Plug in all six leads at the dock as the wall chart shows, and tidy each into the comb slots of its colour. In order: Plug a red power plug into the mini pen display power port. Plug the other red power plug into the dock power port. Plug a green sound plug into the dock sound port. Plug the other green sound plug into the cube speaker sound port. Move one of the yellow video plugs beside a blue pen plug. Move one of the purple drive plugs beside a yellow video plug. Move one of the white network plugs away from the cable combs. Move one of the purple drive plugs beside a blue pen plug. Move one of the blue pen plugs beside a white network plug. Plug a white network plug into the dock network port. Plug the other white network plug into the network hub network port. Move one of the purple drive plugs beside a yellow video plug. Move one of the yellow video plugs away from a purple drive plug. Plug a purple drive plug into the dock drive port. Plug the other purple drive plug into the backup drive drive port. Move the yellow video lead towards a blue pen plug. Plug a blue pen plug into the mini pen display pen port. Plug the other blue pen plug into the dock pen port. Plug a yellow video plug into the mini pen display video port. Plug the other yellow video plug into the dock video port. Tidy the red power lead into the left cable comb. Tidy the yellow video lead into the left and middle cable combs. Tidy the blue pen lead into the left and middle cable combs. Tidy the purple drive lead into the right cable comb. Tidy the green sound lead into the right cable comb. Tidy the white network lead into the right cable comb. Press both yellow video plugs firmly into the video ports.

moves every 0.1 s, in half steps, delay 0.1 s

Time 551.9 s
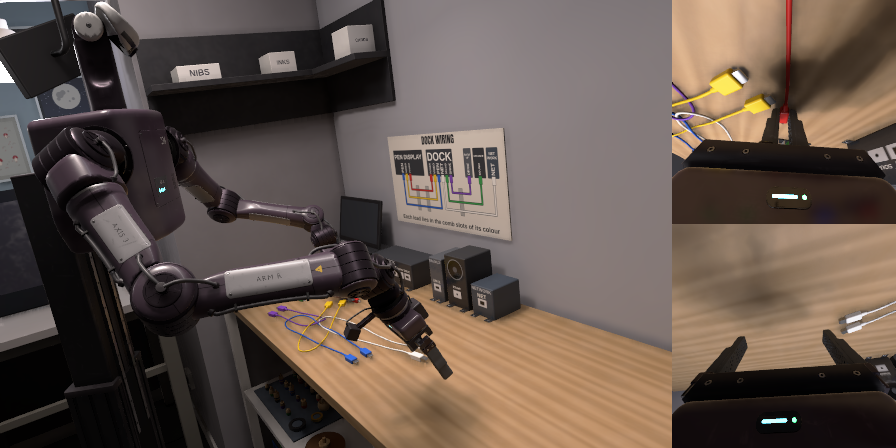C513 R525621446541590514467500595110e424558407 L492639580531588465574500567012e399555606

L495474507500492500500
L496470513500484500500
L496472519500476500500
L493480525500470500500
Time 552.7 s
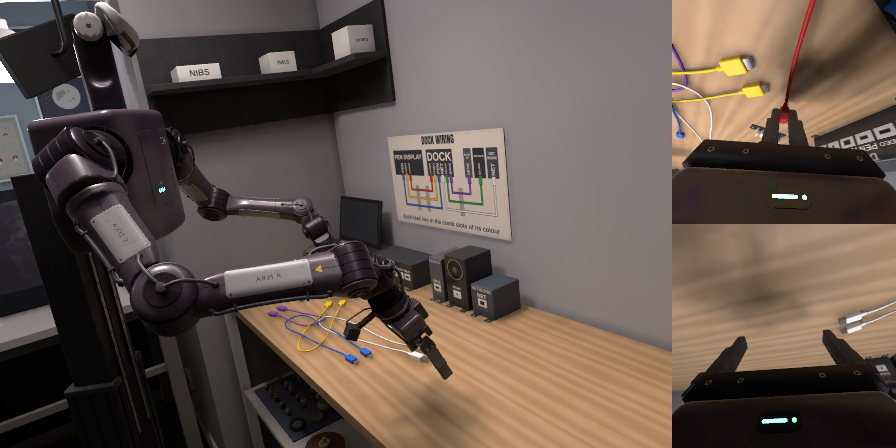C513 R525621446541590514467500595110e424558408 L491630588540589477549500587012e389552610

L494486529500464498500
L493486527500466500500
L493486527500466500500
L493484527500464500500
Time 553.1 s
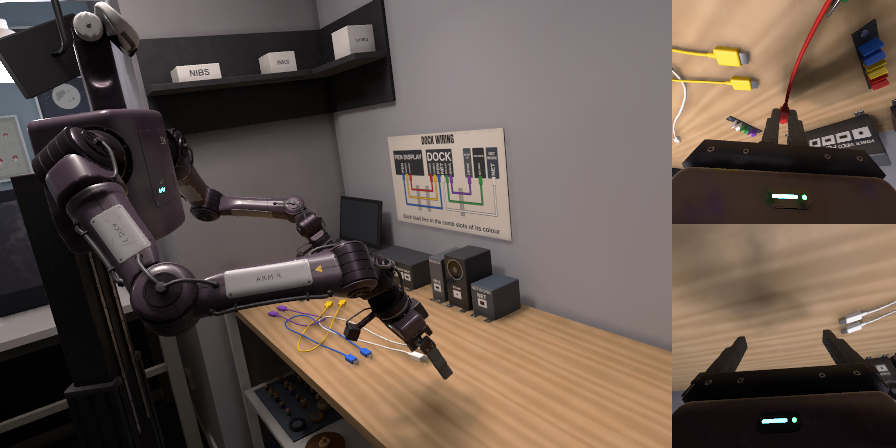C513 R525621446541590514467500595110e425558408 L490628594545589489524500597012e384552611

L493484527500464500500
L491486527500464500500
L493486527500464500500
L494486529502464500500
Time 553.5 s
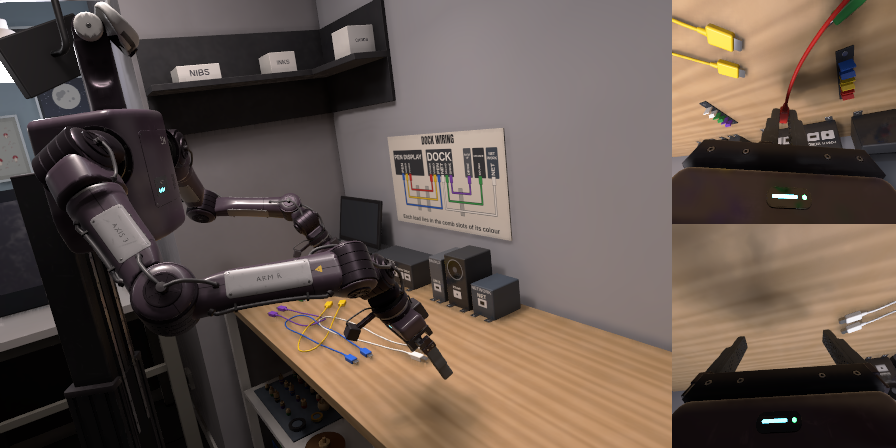C513 R525621446541590514467500595110e425558408 L488625601547588502496500600012e380553611

L493486527502466500500
L493486527500466500500
L496488529500466500500
L504492530500468500500
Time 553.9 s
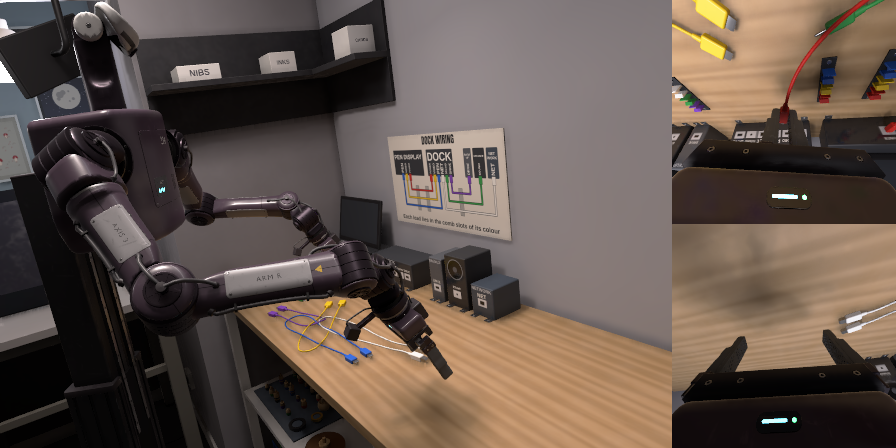C513 R525621446541590514467500595110e425558408 L487622607544589514469500595012e379555609

L520506532500476500500
L541518537500486500500
L555530537500494500500
L563532538
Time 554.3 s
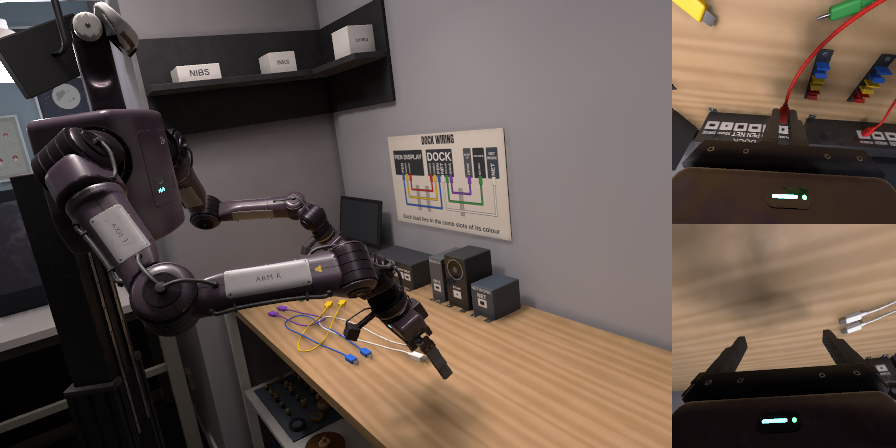C513 R525621446541590514467501595110e425558408 L492624615540589522452500588012e385558606

L556526531
L544516525
L526506515
L513500506
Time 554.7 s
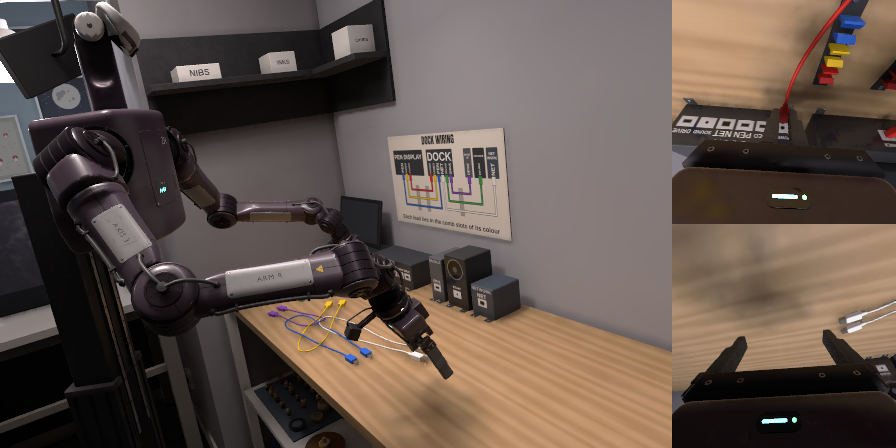C513 R526621446541590514467501595110e424558408 L505630623540589522451500587012e398558603

hold
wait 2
L498498500
hold
L500498502502498500500
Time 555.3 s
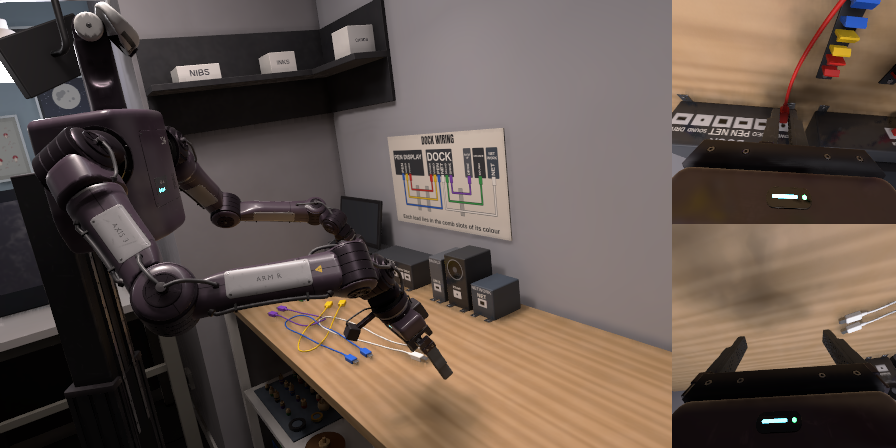C513 R525621446541590514467501595110e424558407 L507631624540589522451500587012e401558602

L502498504
L506498503
L511498505498500502500
L513496506
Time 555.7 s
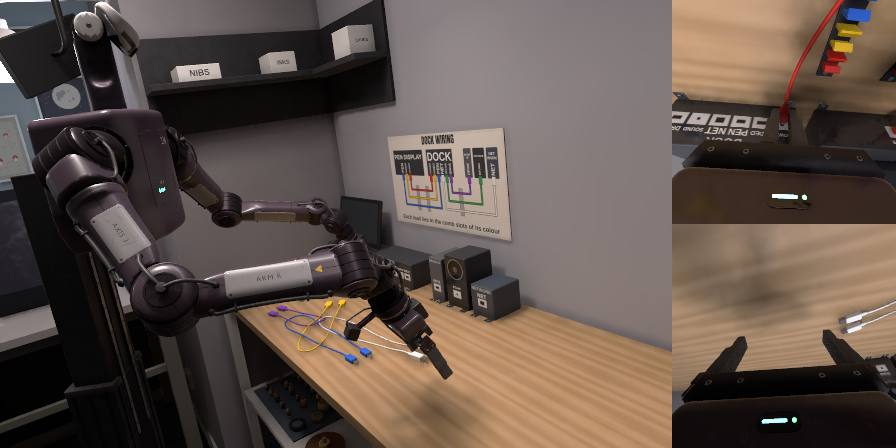C513 R525621446541590514467501595110e424558407 L508631625540588523451499587012e402557602

L515496506
L517496508500498500500
L517496510501498496500
L518500512508500483500
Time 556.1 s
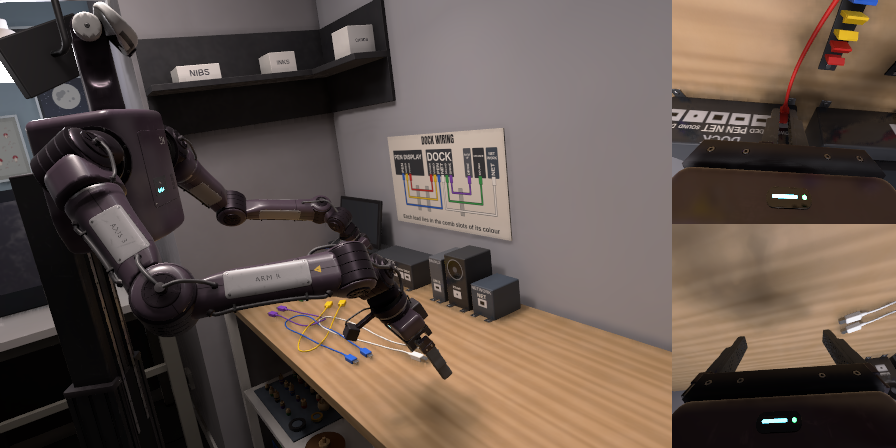C513 R525621446542590514467500595110e425558408 L510631626538590522451499587012e407557601

L515500510513500476500
L511496509505500489500
L511494509495498507500
L513494506495498509500
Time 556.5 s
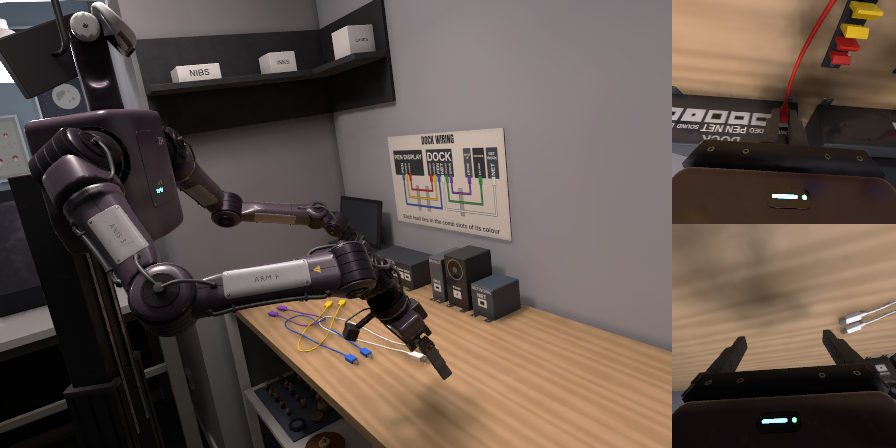C513 R525621446542590514467500595110e425557408 L511631626544586526451499587012e403557601

hold
hold
L511496509
L511496507499500496500
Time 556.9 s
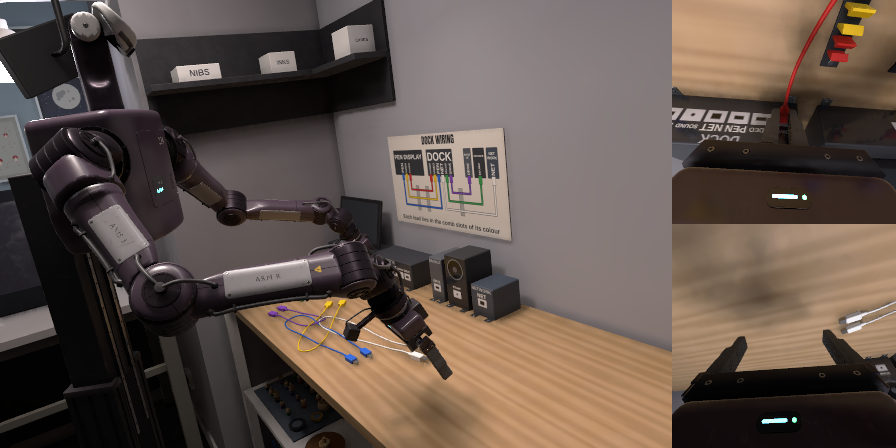C513 R525621446542590514467500595110e425557408 L511631626539589524450498587012e407557600

L507496505
L502496502
L498496500500500498500
L496496497
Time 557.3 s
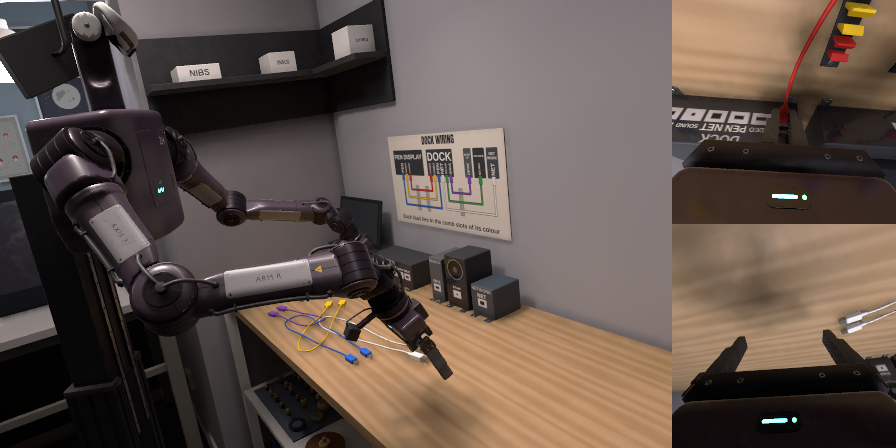C513 R526621446541590514467500595110e425557408 L511631626540589524450499587012e406557601

L496496497
hold
hold
L498496498
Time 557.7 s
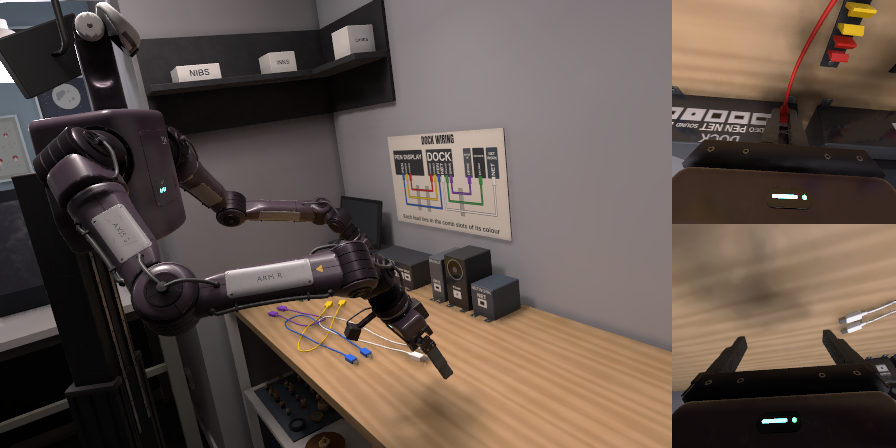C513 R526621446541590514467501595110e424558408 L511631626540589524450499587012e405557601

L502496500500500500510
L502496502500500500506
hold
hold
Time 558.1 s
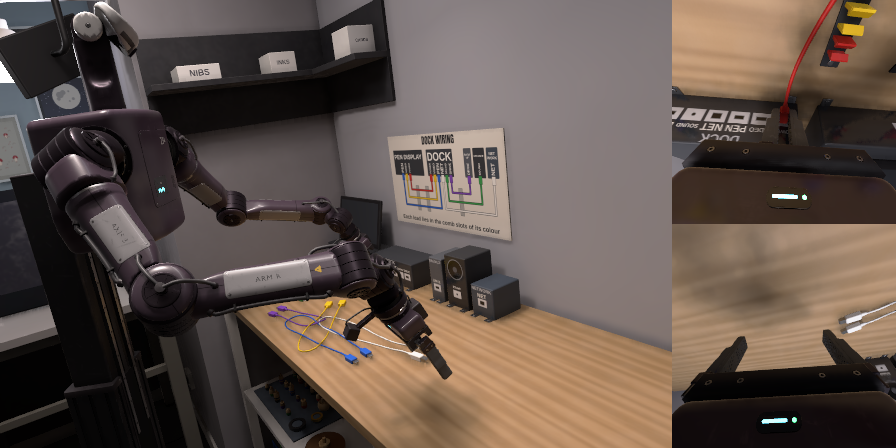C513 R525621446541590514467501595110e424558407 L511631626540589523451499587012e406557601

hold
hold
R496498499500500500460 L496494497
R498498496500500500460 L493488495
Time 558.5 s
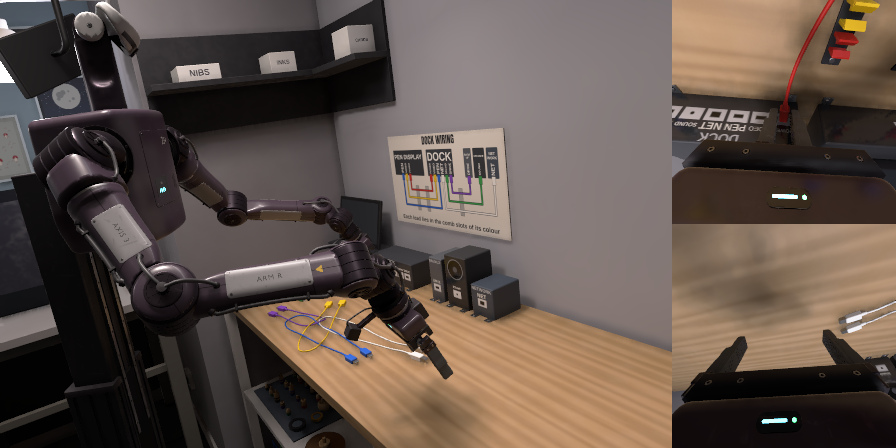C513 R526621446541590514467501595110e424558407 L512631627540589523451499587018e406557601

R498498498500500500460 L489482493
R498498500500500500460 L476474489
R498498500500500500460 L463466481
R496498499500502500460 L450462468e454500516
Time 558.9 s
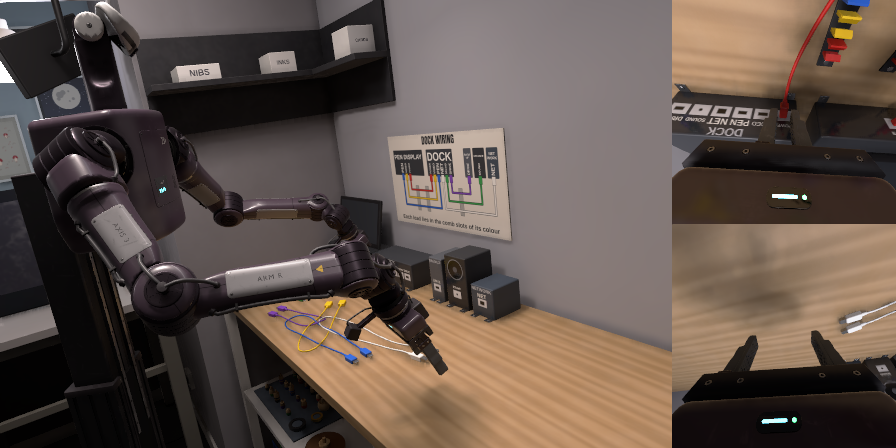C513 R526621446541590514467501595070e425558408 L509626625540589524450499587018e403557602

R494496499500504498466 L440464455500504500510
R490494501502508498500 L450472444500512500500
R486494504502516500500 L469478433500520500500
R483492508500522500500 L494484424500528500500
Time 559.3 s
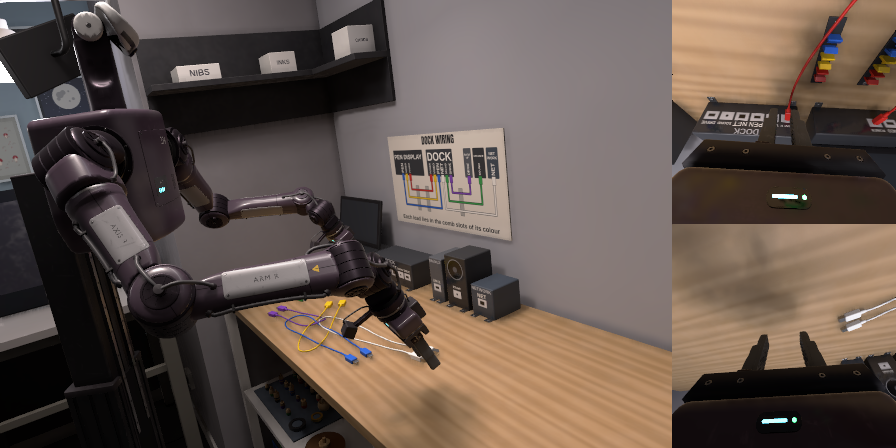C513 R524620447543590512472500596037e423558407 L498619614542588521456499590023e391557605

R481490510500526498500 L510490420500534498500
R479490511500528498500 L516492417500536498500
R477488511500528498500 L516490419500536500500
R477488511500528498500 L516488417500538500500
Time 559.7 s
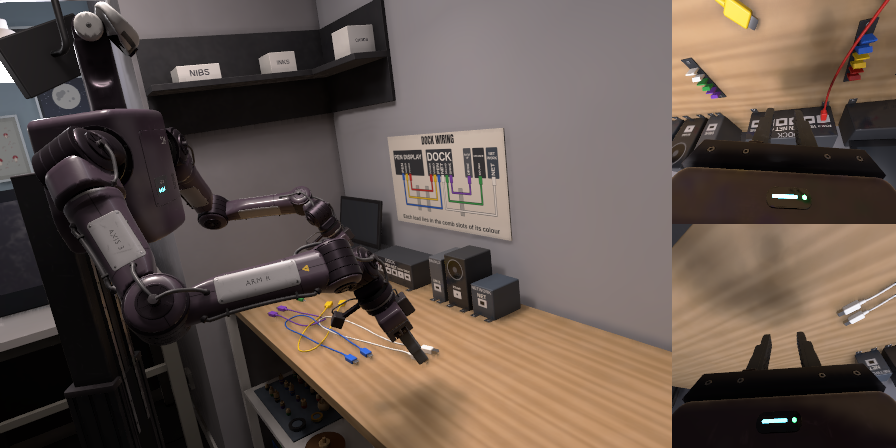C513 R520618449545589503492501600036e420561409 L500617597547588510480499598028e390558605

R477488511499528496500 L514488418500538498500
R477488511500528498500 L516488419500536498500
R477488511500528498500 L516488419500536498500
R479488511500528498500 L514490420498536498500
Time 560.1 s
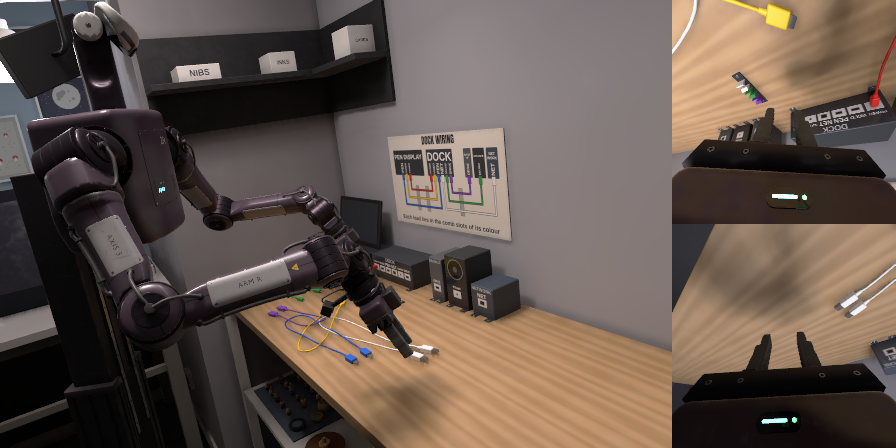C513 R516616452546589493514500599036e416565411 L504615579548588497509499600028e395559602

R477490511500528498500 L514490418498536498500
R477488511500528498500 L516488417500538498500
R477488509500528498500 L516488419500538500500
R477488511500528498500 L516490419500536500500
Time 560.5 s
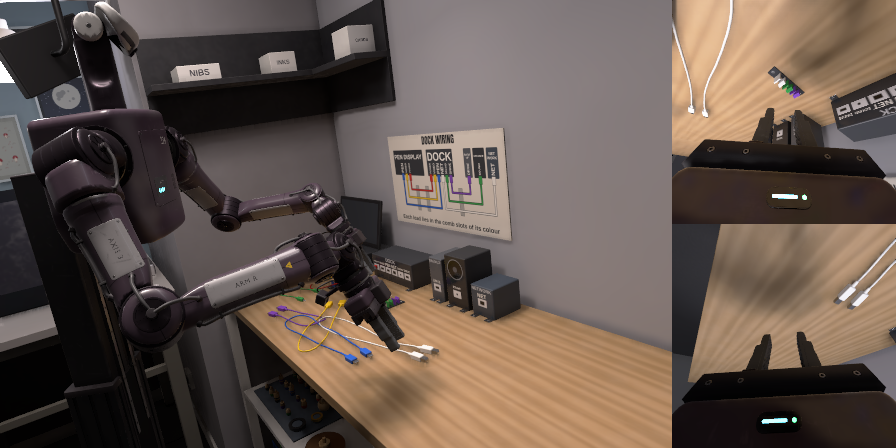C513 R511613455545588483535500594036e414567414 L508613561546587482537499593028e402560599

R479490511500528498500 L514490420498536498500
R479490511498528498500 L514488420498536498500
R477488511498528498500 L514488420500536498500
R477486511500528498500 L514488420500536498500
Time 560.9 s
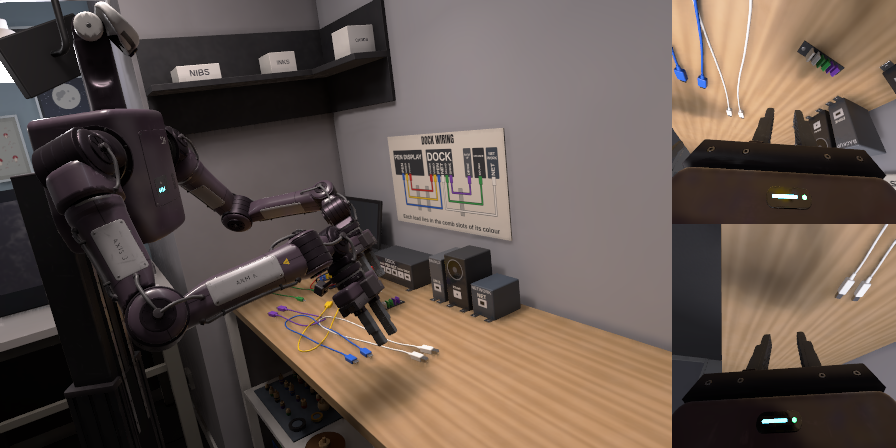C513 R507611457541587473555501584036e414568417 L512611543540586469561500579028e412560592

R477488511500528498500 L514488418498536500500
R477488511498528498500 L516488419498536500500
R479488511498528498500 L516490419500536498500
R479488511498528498500 L514490420500536498500
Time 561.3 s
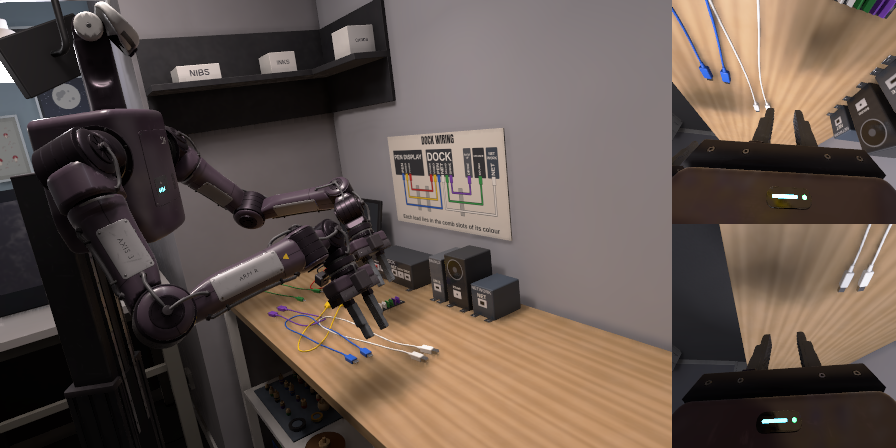C513 R502609460535586464572500570036e415569421 L516609525530586459581500559028e424557584

R477488511498528498500 L512488420498536498500
R477488511498526498500 L512488424498536500500
R479490509498524498500 L511490430500532500500
R485492506500518500500 L507490447500524498500
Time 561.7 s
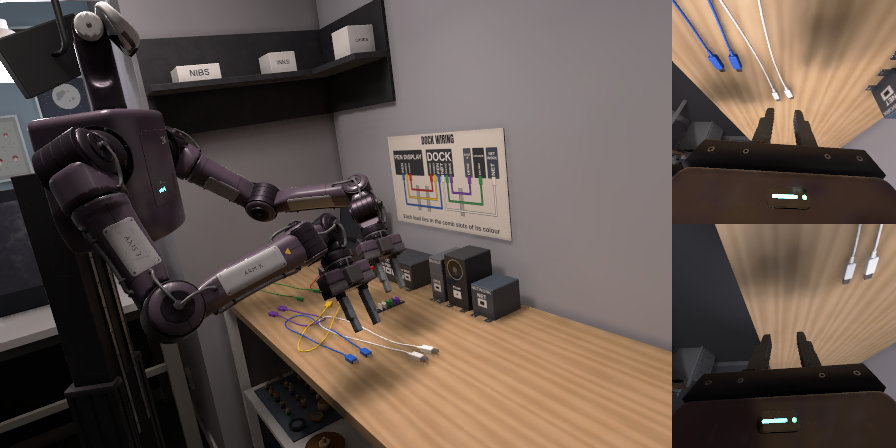C513 R498606462528585456585500553036e418569424 L519607508518585451594500534028e437551572

R488494504500512500500 L504494467500514500500
L500496486500506500500
hold
hold
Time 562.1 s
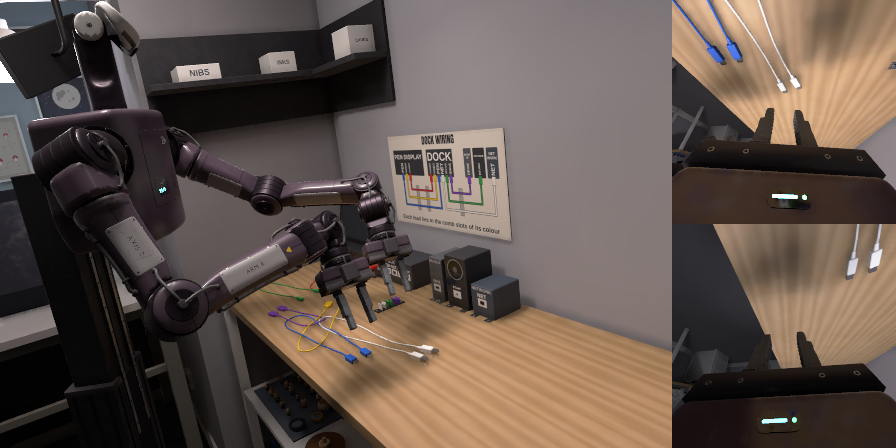C513 R496606463524585454589500546036e418569426 L520607501513585450597500525028e442546565

hold
hold
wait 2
R498500502
L496498502
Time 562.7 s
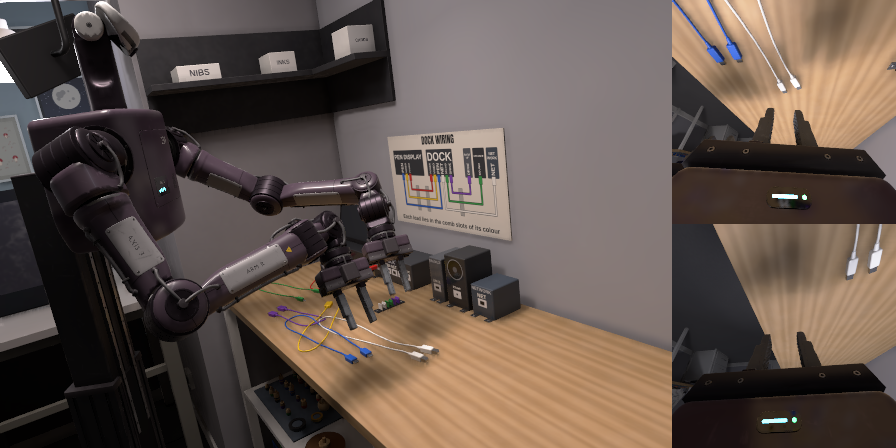C513 R496606463524585454588500547036e418569426 L520607501513585450597500525028e442546565

R498498500
hold
hold
B500501503
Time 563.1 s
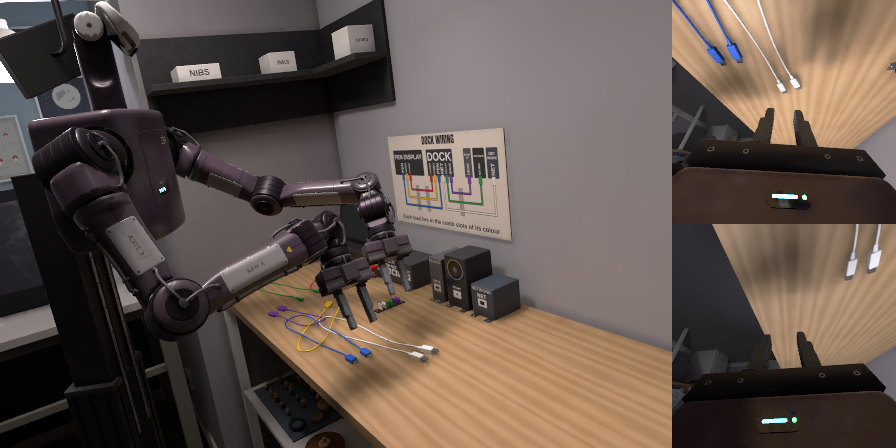C513 R496606463524585454588500547036e418569426 L520607502513585450597500525028e442546565

B498503512
B496506524
B494508536
L495496507 B492511546
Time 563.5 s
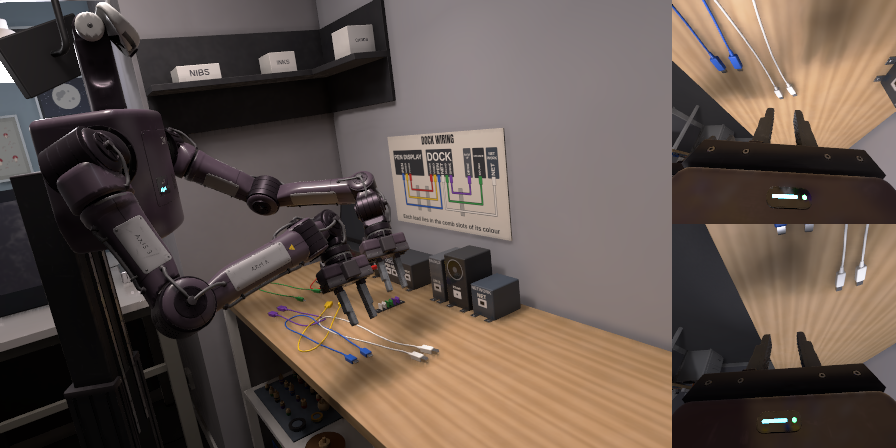C513 R497606471527585455586500551036e420569429 L519607510516586451595500530028e439546569

B490513556
B489515564
B488516570
B487517573
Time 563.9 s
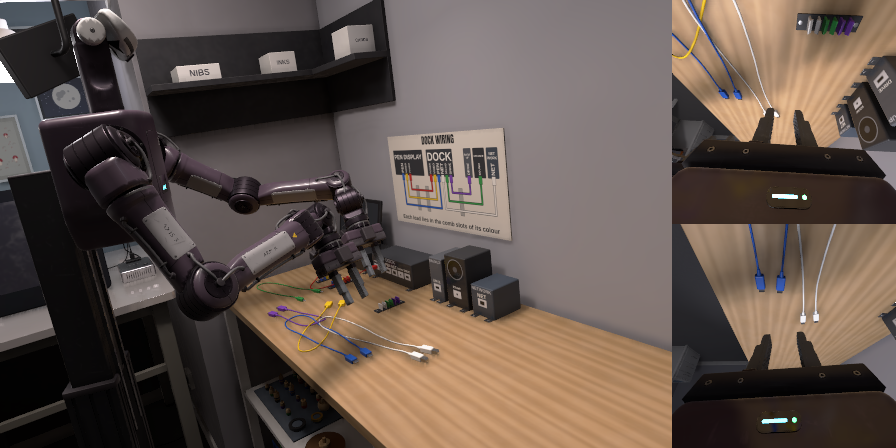C513 R494606502534585461575500566036e426569445 L509607544525585454588500547028e421546586

B487517574
B487517573
B488517571
B489515566
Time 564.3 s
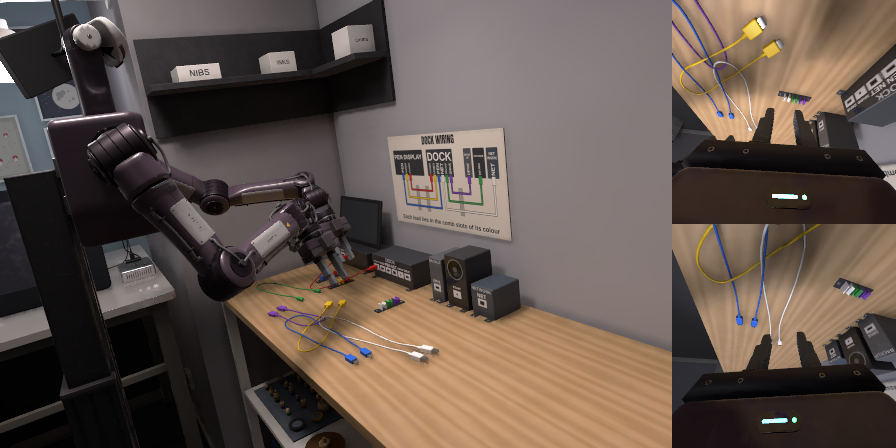C513 R483606538542585469558500581036e430569467 L488607583535585461575500566028e393546603

B490513559
B491512550
B493510540
B495507528
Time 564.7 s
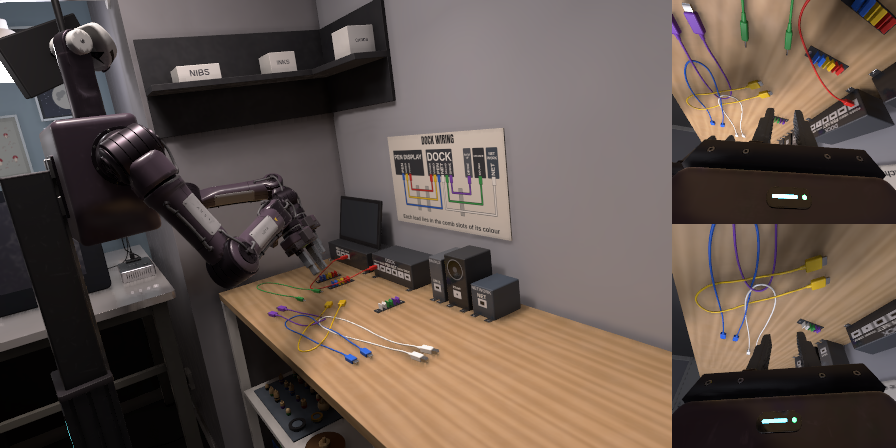C513 R470606563547585477544500590036e430569485 L467606609541585467563500578028e368546613

B498503516
hold
hold
hold
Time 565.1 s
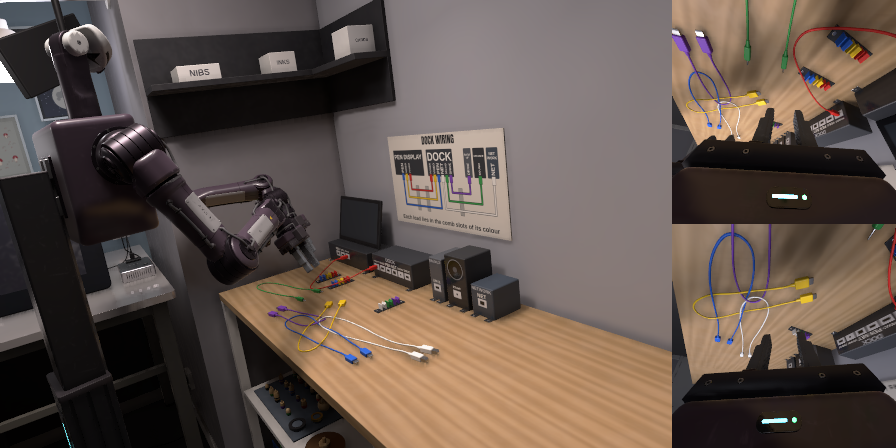C513 R466606569548585479540500592036e429569491 L461606614542585469560500580028e360546614

hold
hold
hold
hold
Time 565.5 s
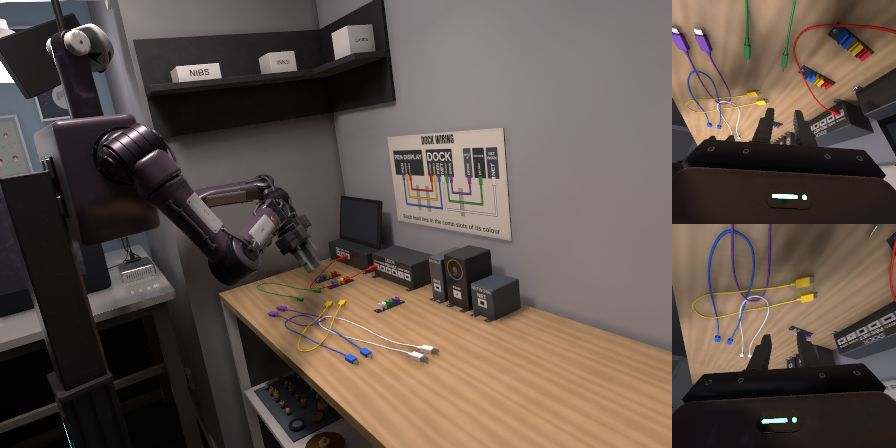C513 R466606569548585479540500592036e429569491 L461607614542585469560500580028e361546614

hold
hold
hold
R498500498 L496500499
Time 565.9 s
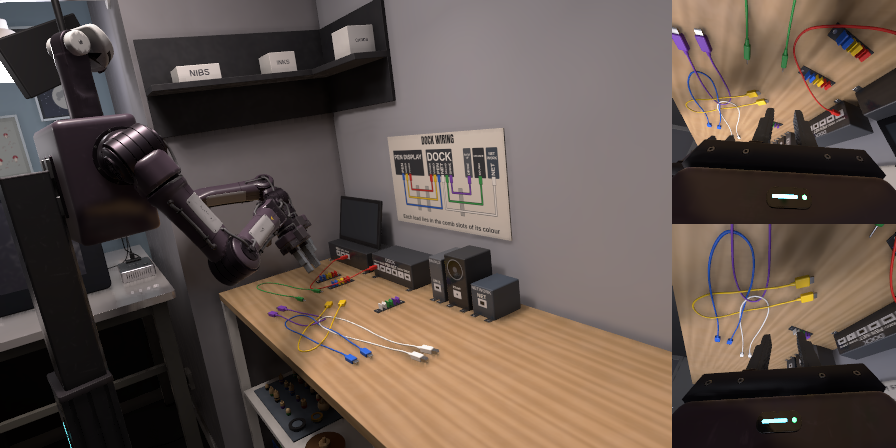C513 R467606569548585479540500592036e429569491 L461607614542585469560500580028e361546614

R498512498e501512506 L496512499e506508499
R498530498e501530506 L498528498e508526499
R498542498e501540504 L498542498e508536497
R500548498e502538504 L498548498e508538497
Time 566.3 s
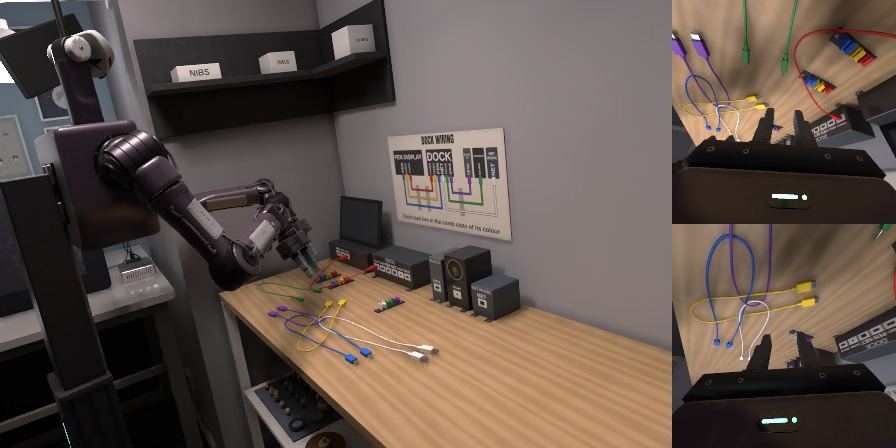C513 R466611569548585479540500592036e429572491 L461611614542585469560500580028e361549614

R500544498e502538504 L498544498e506536497
R498538498e501540506 L498538496e506536499
R498536498e501540506 L498536496e506534499
R498532498e501538506 L496530499e506534501
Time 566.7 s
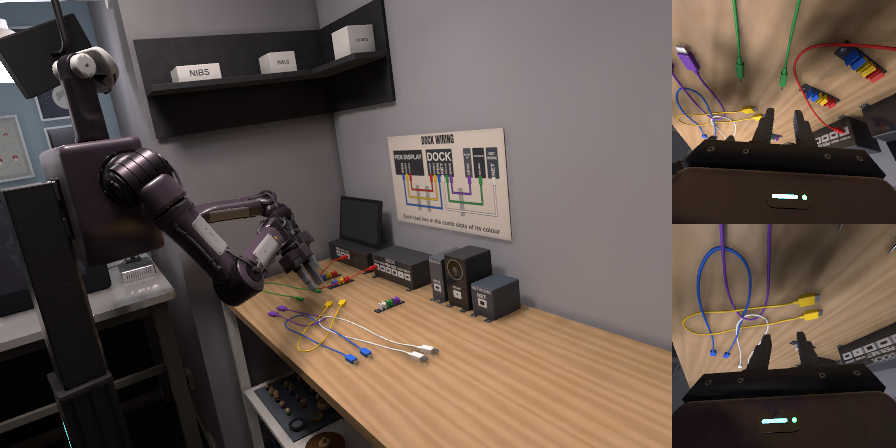C513 R466621569548585479540500592036e429581491 L461622614542585469560500580028e361559614

R500518498e501530506 L498516498e506524501
L498504498
R498498498
hold
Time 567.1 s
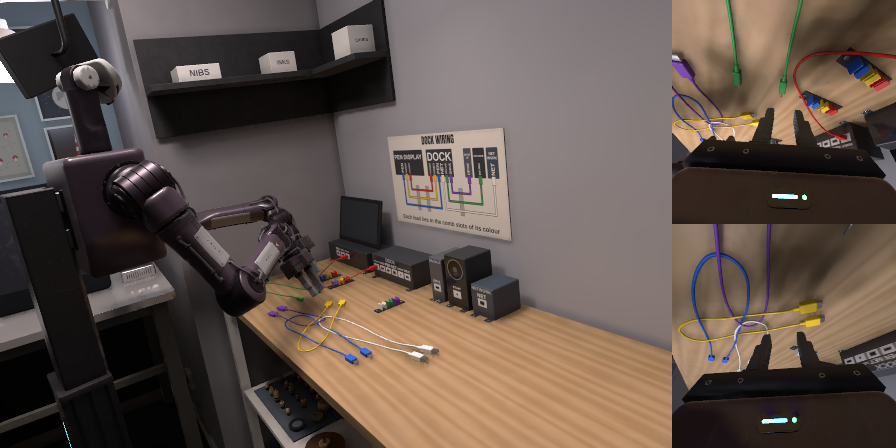C513 R467624569548585479540500592036e429588491 L461625614542585469560500580028e361565615

hold
L498498498500500500492
hold
hold
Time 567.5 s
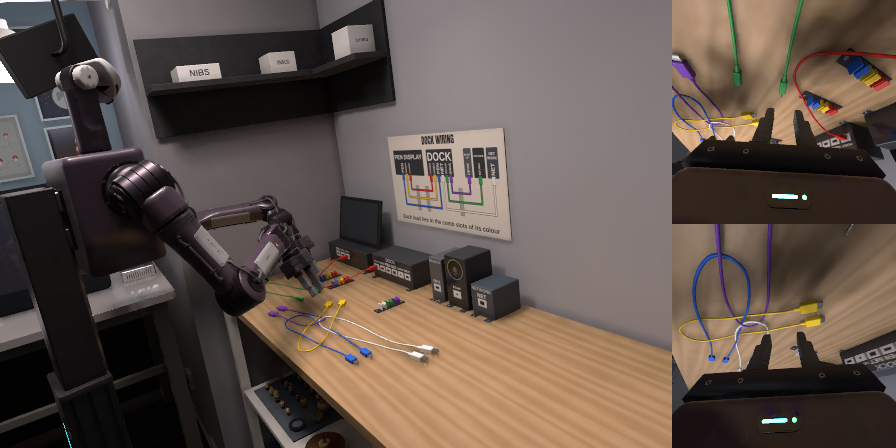C513 R466624569548585479540500592036e429587491 L461625614542585469560500580028e361564614

hold
hold
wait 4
L498500498
hold
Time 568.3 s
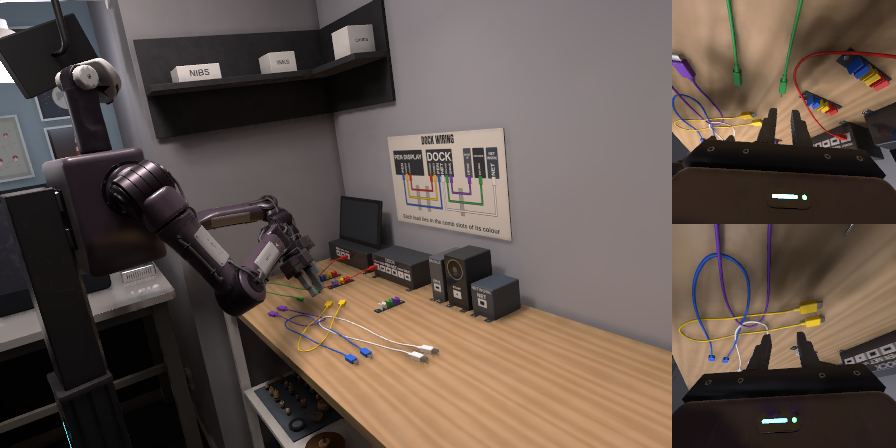C513 R466624569548585479540500592036e429587491 L461625614542585469560500580020e361564614

L496510497500502500500
L495524495500506500500
L495536493500508500500
L495542493500510500500
